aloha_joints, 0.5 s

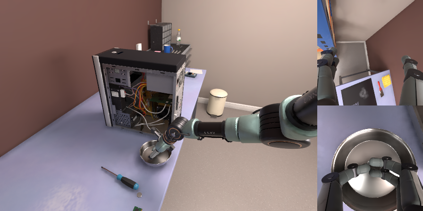R joints -7 36 70 -140 37 -90, 455 -532 28, 49 -11 -87, -22 -98 0, 0, tips 0 -9 129, 12 7 130, -12 5 130. L joints 28 101 100 -108 89 -1, 463 639 676, 47 49 -73, 88 -20 43, 126, tips 0 75 145, 12 -74 147, -12 -74 147. Torso joints 937. Camera 250 -22 631, 29 -80 -52, -94 -34 1
[0.484, 1.771, 1.753, -1.891, 1.547, -0.017, 1.00, 0.000, 0.075, 0.145, 0.012, -0.074, 0.147, -0.012, -0.074, 0.147, -0.121, 0.630, 1.219, -2.447, 0.645, -1.573, 0.00, 0.000, -0.009, 0.129, 0.012, 0.007, 0.130, -0.012, 0.005, 0.130, 0.937]

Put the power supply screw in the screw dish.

[0.484, 1.771, 1.753, -1.891, 1.547, -0.017, 1.00, 0.000, 0.075, 0.145, 0.012, -0.074, 0.147, -0.012, -0.074, 0.147, -0.113, 0.621, 1.199, -2.449, 0.636, -1.586, 0.00, 0.000, -0.008, 0.129, 0.012, 0.006, 0.129, -0.012, 0.005, 0.130, 0.937]
